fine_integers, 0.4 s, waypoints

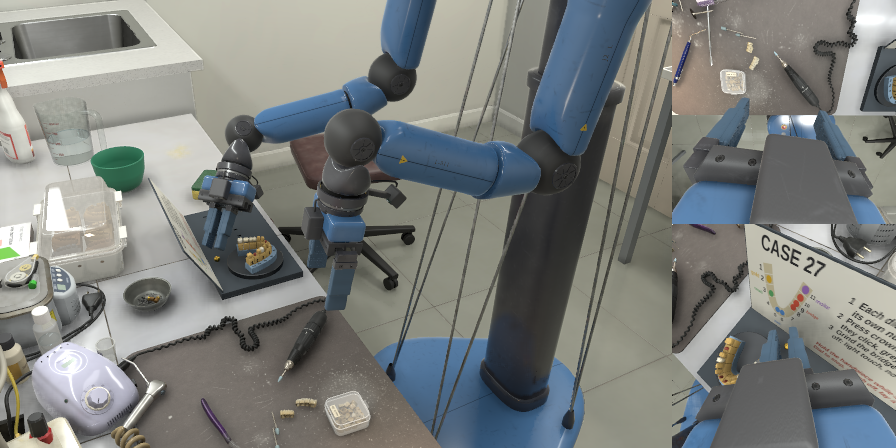R 560 -172 58, 51 50 -70, 70 -72 -1, 16. L 483 157 164, 17 -3 -98, -19 -98 0, 94. Base. Camera 794 812 716, -38 -76 -53, -89 45 -1
56007,-17199,5797,-24555,-9918,-10307,1571,48259,15697,16388,31001,-2979,2732,9400,0,0,0

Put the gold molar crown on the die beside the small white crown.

56027,-17193,3384,-24735,-9725,-10400,1571,48240,15714,16391,30985,-2951,2706,9400,6,16,-1
